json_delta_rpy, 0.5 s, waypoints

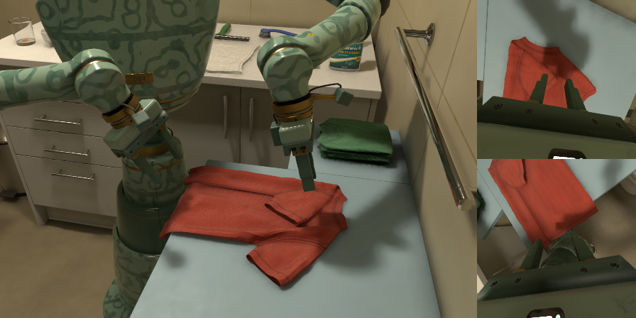R 348 37 88, 4 46 -89, 65 -68 -33, 55. L 458 288 102, 24 22 -95, 91 -39 14, 34. Base. Camera 1010 45 539, -81 17 -56, 20 98 0

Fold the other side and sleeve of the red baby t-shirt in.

{"right": {"position": {"x": 36.5, "y": -31.1, "z": -23.6}, "rotation": {"roll": 26.6, "pitch": 14.7, "yaw": -15.5}}, "left": {"position": {"x": 59.1, "y": -35.6, "z": -10.5}, "rotation": {"roll": 0.5, "pitch": 4.8, "yaw": -0.3}}, "base": {"forward": -0.2, "left": 0.0, "turn_left": 0.0}}
